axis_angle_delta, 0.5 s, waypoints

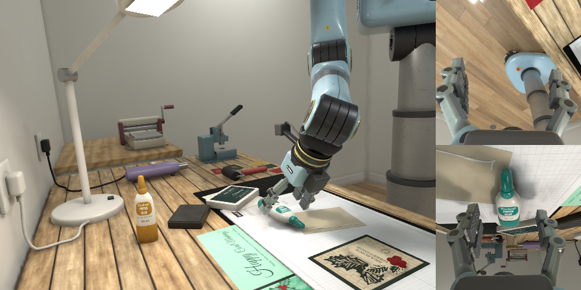R 387 -312 38, -40 -42 -82, 72 -69 0, 75. L 501 241 210, 0 0 -100, 0 -100 0, 104. Camera 983 -208 287, -91 -37 -19, -36 93 -7

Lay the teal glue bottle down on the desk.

right position: 1.3 1.4 6.1; rotation: -0.43 0.75 -0.51 0.1
left position: 0.0 0.0 0.0
